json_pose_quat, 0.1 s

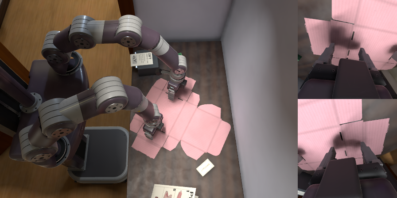R 426 -39 34, 2 4 -100, -48 -88 -5, 81. L 529 157 38, -3 -5 -100, -48 -87 6, 79. Base. Camera 468 -394 1119, -6 43 -90, 100 1 -6
{"right": {"position": [0.426, -0.039, 0.034], "rotation": [0.023, -0.968, 0.249, -0.007], "gripper": 0.081}, "left": {"position": [0.529, 0.157, 0.038], "rotation": [0.027, 0.968, -0.249, -0.010], "gripper": 0.079}, "base": [0.000, 0.000, 0.000]}

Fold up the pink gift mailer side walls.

{"right": {"position": [0.427, -0.039, 0.021], "rotation": [0.023, -0.968, 0.248, -0.007]}, "left": {"position": [0.529, 0.157, 0.025]}}
